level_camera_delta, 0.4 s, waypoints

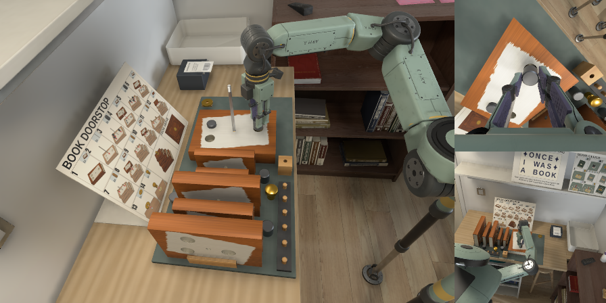R 37 596 643, 0 100 1, 54 1 -84, 30. Base. Camera 1570, -8 76 65, 100 10 0

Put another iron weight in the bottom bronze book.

R501526500500500500470
